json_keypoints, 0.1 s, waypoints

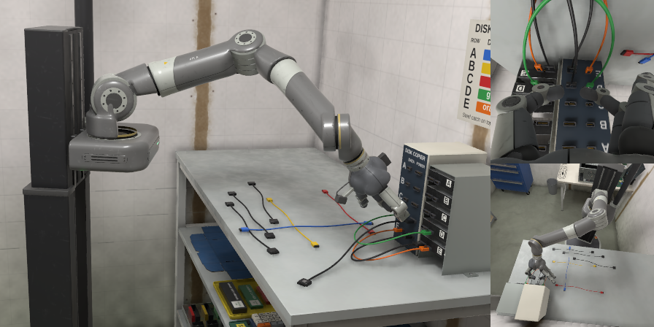R 811 -192 112, 62 20 -75, -31 95 0, 26, tips 0 -26 158, 30 118 163, 0 24 160, -30 124 157. Base. Camera 432 -1663 613, 0 97 -26, 100 2 5
{"arm": {"points": [736.0, -216.1, 202.9, 817.9, -213.8, 112.3, 803.8, -169.7, 112.4], "thumb": [0.0, -26.0, 157.9], "index": [30.3, 117.6, 163.1], "middle": [0.0, 23.5, 159.9], "ring": [-30.3, 124.2, 157.3]}, "base": [0.0, 0.0, 0.000]}

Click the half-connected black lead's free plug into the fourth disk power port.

{"arm": {"points": [705.0, -265.1, 242.0, 749.8, -264.5, 128.4, 729.0, -224.3, 129.4], "thumb": [0.0, -25.2, 158.5], "index": [30.3, 120.9, 159.9], "middle": [0.0, 23.1, 160.5], "ring": [-30.3, 124.4, 157.4]}}
